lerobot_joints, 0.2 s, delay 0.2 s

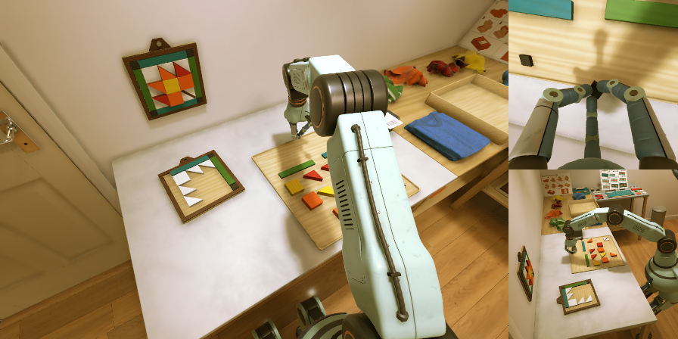R joints 20 48 59 -8 60 -85, 588 -266 71, 0 -18 -98, 36 92 -17, 13, tips 0 -11 144, 15 6 146, -15 6 146. Torso joints 221. Base. Camera 45 177 664, 58 -27 -77, -43 -90 0
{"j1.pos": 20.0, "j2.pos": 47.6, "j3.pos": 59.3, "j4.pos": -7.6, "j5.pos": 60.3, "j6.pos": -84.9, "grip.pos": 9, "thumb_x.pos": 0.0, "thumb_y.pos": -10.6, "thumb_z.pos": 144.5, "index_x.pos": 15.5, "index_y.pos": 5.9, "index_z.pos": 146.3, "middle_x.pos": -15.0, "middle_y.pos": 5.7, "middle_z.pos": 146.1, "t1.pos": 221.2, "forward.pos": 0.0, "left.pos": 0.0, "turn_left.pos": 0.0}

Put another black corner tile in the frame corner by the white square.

{"j1.pos": 11.1, "j2.pos": 44.9, "j3.pos": 63.1, "j4.pos": -2.7, "j5.pos": 62.3, "j6.pos": -41.4, "grip.pos": 0, "thumb_x.pos": 0.0, "thumb_y.pos": -10.4, "thumb_z.pos": 144.4, "index_x.pos": 7.5, "index_y.pos": 4.3, "index_z.pos": 143.0, "middle_x.pos": -7.2, "middle_y.pos": 4.2, "middle_z.pos": 142.8, "t1.pos": 221.1, "forward.pos": -0.1, "left.pos": -0.1, "turn_left.pos": 0.0}
